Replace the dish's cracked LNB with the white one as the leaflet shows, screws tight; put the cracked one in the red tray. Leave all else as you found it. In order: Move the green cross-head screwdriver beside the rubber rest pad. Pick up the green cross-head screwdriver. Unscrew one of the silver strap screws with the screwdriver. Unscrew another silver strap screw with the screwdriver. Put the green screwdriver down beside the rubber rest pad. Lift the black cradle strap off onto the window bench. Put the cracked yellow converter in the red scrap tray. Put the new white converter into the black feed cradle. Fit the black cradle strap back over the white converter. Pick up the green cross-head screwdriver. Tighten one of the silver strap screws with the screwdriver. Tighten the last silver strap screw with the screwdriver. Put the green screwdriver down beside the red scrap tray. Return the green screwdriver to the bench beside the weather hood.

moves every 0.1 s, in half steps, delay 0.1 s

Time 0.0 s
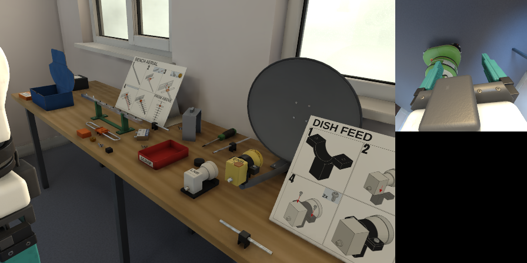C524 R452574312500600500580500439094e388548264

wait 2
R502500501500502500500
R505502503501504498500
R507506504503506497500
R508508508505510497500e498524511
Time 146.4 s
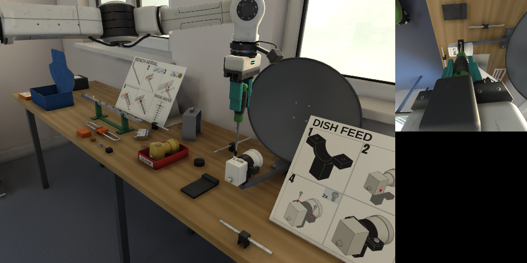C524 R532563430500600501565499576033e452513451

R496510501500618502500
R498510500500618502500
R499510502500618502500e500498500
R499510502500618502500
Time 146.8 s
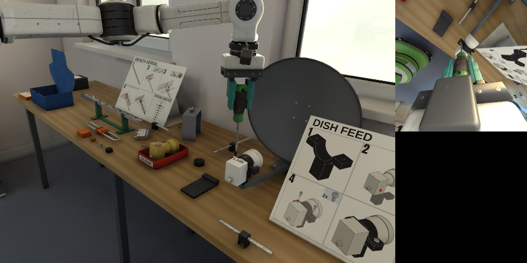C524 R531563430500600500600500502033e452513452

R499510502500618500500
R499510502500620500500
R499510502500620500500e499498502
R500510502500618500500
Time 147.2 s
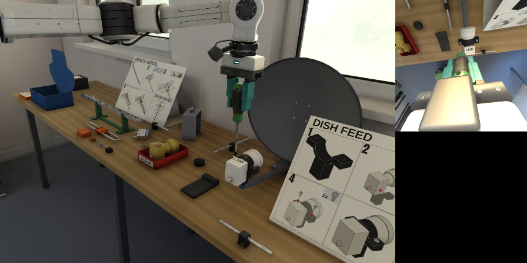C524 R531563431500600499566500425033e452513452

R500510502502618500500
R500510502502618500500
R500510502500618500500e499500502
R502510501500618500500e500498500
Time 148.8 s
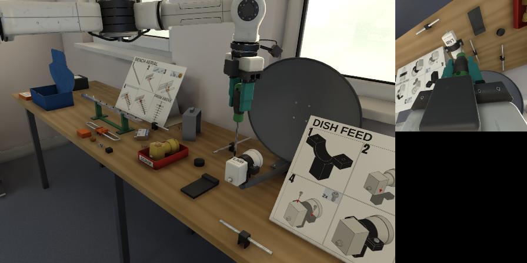C524 R532563431499600501459499591033e452510451

R500510498498528500500
hold
hold
R500494500498450500500
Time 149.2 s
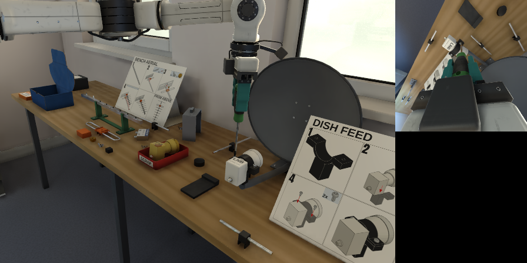C524 R532563431500600501489499599033e452510451

R499480502498400500500
R499480502500380500500e500490500
R498490500502380500500e499490502
R500498500502378500500e502498500
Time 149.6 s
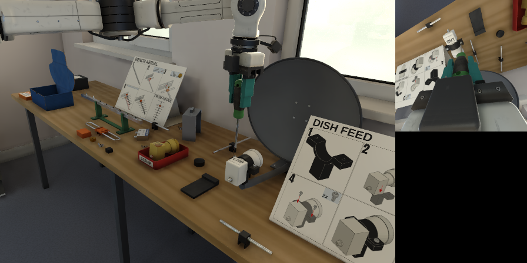C524 R532560431499600500437500578033e452509451

R500498500500378500500
R498502500500378500500
R498500500500378500500e502500501
R498500499500378502500
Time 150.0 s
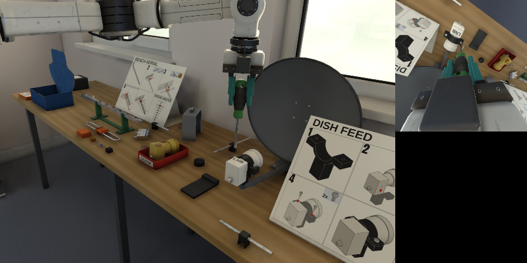C524 R532560431500600500401500511033e452510452

R500502500500378502500
R500502500500378500500e498502500
R500500498500378500500
R498498499500378500500
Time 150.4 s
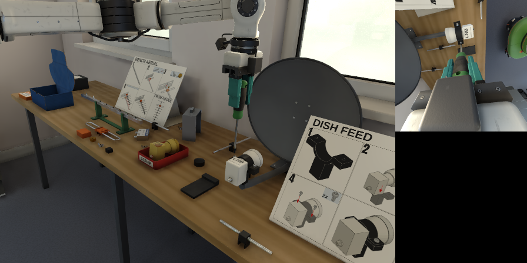C524 R531561431500600500438500422033e452510452

R500502498500378502500e502504500
R500500500500378502500
R500500498502378500500e502498500
R500502500502378500500
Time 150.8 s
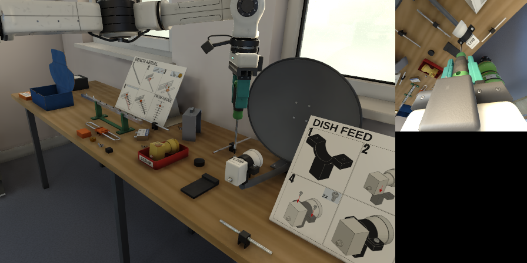C524 R531561431499600500523500403033e452511451

R500500500500378500500
R500500498500378500500e502500500
R500502498500378500500
R500506500500378500500
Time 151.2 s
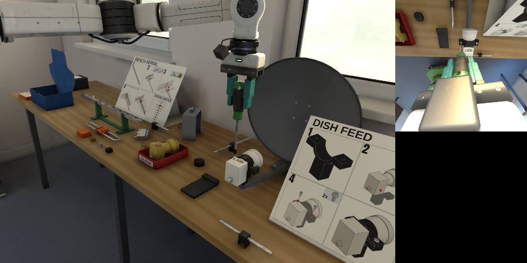C524 R531561431499600500585500447033e452511451

R500514500500394500500
R500510500500476500500e502502500
R500504500500568500500e497496503
R500500500500612498500
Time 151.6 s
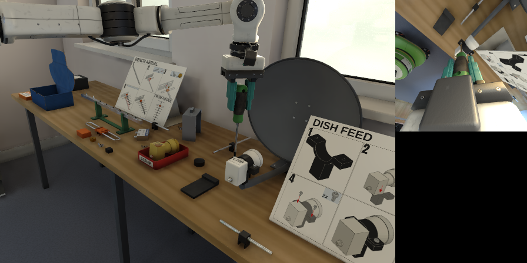C524 R531563430499600500599501516033e452513451

R500500500500620498500
R500500500500622498500e500494502
R500500500500622500500
R500500500500622500500
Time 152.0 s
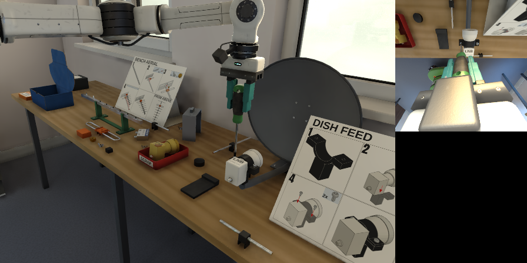C524 R531564431500600500584500445033e452512452

R500500500500622500500
R498498500498622500500e499496504
R498498500498622500500
R500498500500622500500
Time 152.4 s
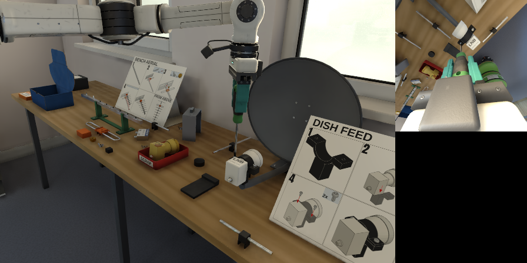C524 R531564431500600500498500400033e452512452

R500500498500622500500e502496500
R500498500500622500500
R500498500500622500500
R500498500500622500500e502496500
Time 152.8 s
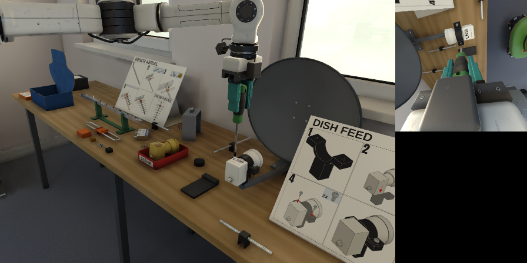C524 R531564431500600500421500439033e452511452

R500500500500622500500
R500500500500622500500
R500498500500622500500e502496500
R500498500500622500500
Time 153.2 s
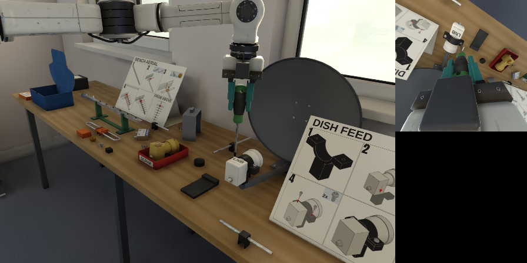C524 R532564431500600500403500524033e452511452

R500500500500622500500
R500500500500622500500
R498496500500606500500
R498486500502524500500
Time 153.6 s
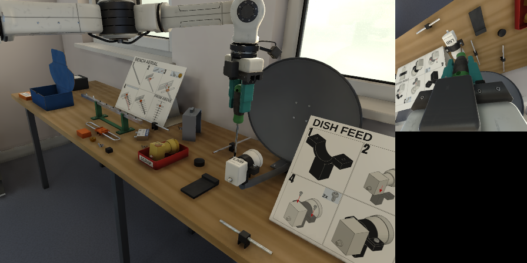C524 R532564431500600499458500591033e452511451

R498474500502432500500
R500480500500388500500
R500492500500380502500
R500500500500378502500
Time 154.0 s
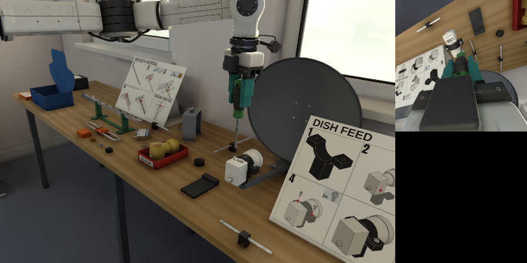C524 R531560431500600500437500578033e452511452

R500500498502378500500
R498500499502378500500
R498500500500378500500
R500500500500378500500
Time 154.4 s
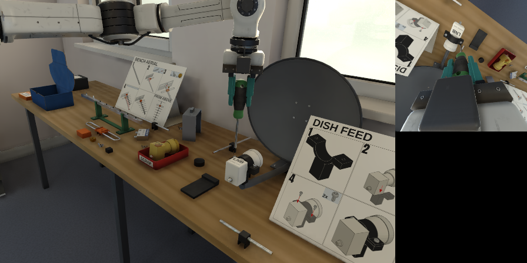C524 R531561431500600500400500499033e452513451

R500502500500378502500
R500502498500378502500
R498500500500378500500
R498498500500378500500e496462511
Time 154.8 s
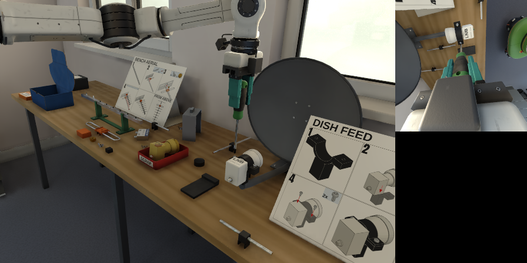C524 R531561431499600500438499421033e453515450

R498500500500378500500e496452509
R499498502500378500500
R500502498500378500500
R500500498500378502500
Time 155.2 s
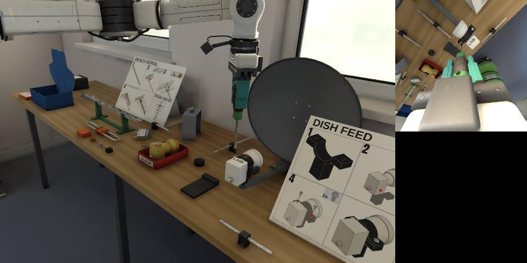C524 R531561431500600500523500403033e452510452

R501500498500378502500
R502500500500378500500e500498502
R500502500502378500500
R500508500502378500500
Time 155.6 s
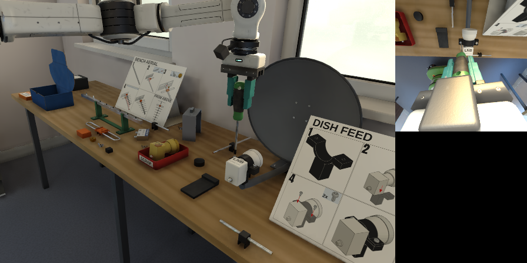C524 R531562431499600500590500457033e452512451

R500514498500386500500e499508502
R500510500500428500500
R500502500500472500500
hold
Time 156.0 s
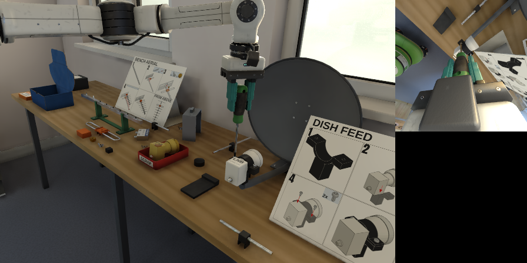C524 R531564431499600500595501530033e452513451

hold
R500502500
hold
R500504500
hold
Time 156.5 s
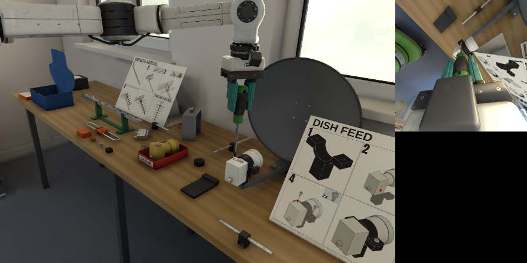C524 R531564430499600500595501532033e452513451

hold
R498504500500550500500
R498504500500600498500
R498504500500620498500e499498504
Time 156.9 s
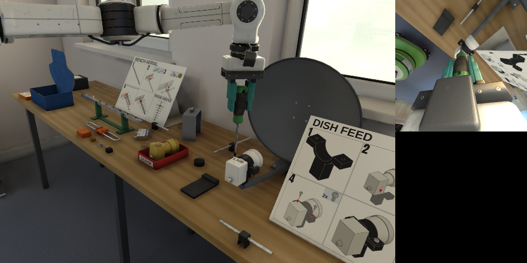C524 R531564430500600500600500509033e452513451

R498504500500622500500
R500504500500624500500
R500504500500624500500e500500500
R500504500500624500500
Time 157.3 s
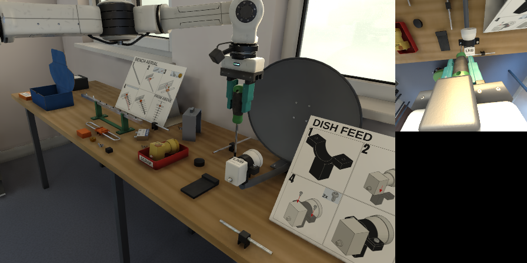C524 R531564431500600500570500429033e452513452

R498504500500624500500
R500504502500624500500e499498502
R500504502500624500500
R500504500500624500500
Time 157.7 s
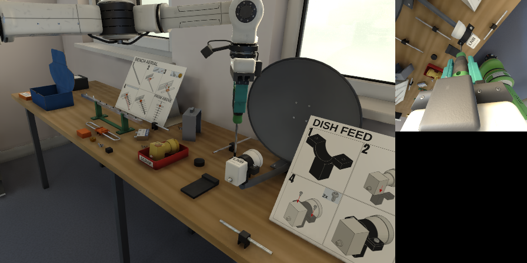C524 R531564431500600500488500401033e452512452

R500504500500624500500e502496500
R500504500500624500500
R500504500500624500500
R500504500500624500500
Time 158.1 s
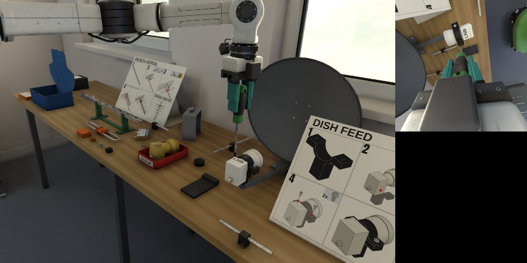C524 R531564431500600500415500448033e452511452

R500504500500624500500e502498500
R500504500500624500500
R500504500500624500500
R500504500500624500500e502498500
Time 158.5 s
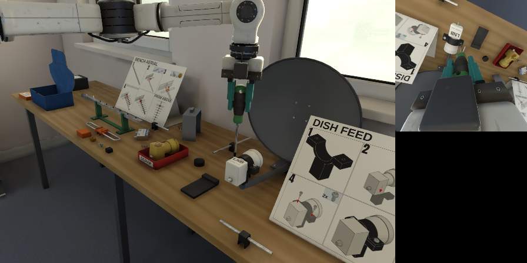C524 R531564431500600500406500534033e452511452

R500504500500624500500
R500504500500624500500
R500502500500606500500
R500490500500524500500
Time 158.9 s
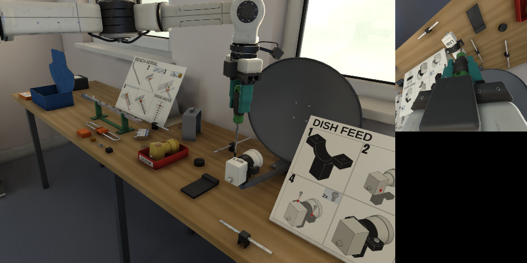C524 R532564431500600500458500591033e452511451

R500480500500434500500
R498480500500388500500
R498492500500380500500
R500500502502378501500
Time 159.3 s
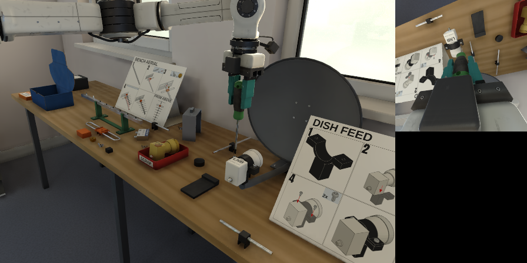C524 R531561431500600499429500570033e452511452

R500500500500378502500
R500500498500378500500
R498500500502378500500
R498500500502378501500
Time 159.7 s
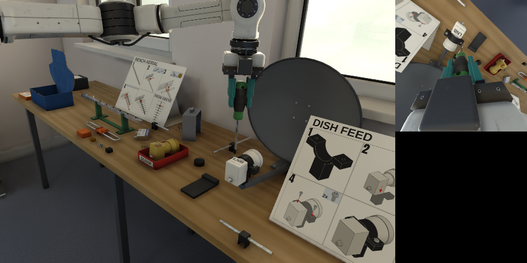C524 R531561431500600500401500488033e452513451

R498500500500378502500
R498502500500378500500
R498500499500378500500
R500500500500378500500
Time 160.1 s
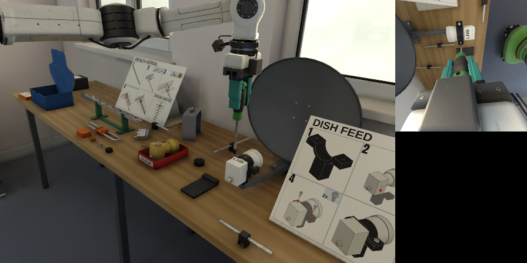C524 R531562431500600500447500415033e452515451

R500500498500378500500
R500502498500378500500e498460509
R500500498500378502500
R499496504500376502500e499474504
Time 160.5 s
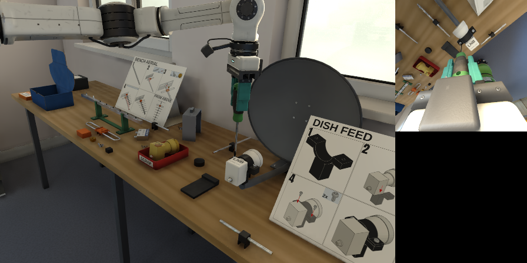C524 R531562431500600501533501405033e452514451

R500502498500378500500
R500500500502378500500e499498502
R500502500500378500500
R500506500500378500500
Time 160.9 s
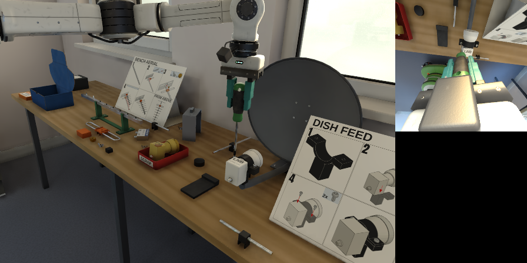C524 R531563431499600500595501467033e452511452

R500514498500394500500e502510500
R500512498500476500500
R498504500500566500500
R498504500500614500500e499496502
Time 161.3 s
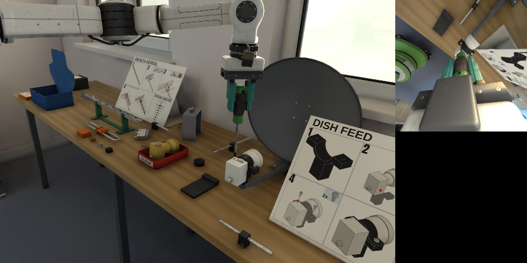C524 R531564430500600500600500509033e452513452

R498504500500624500500
R500504500500624500500
R500504502500624500500e500498500
R500504502500626500500
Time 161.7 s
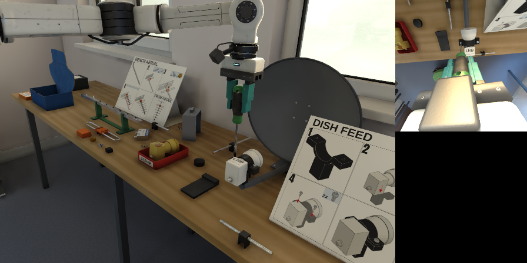C524 R531564431500600500578500437033e452512452

R500504500500626500500
R500504500500624500500e500498502
R500504500500624498500
R500504500500626500500
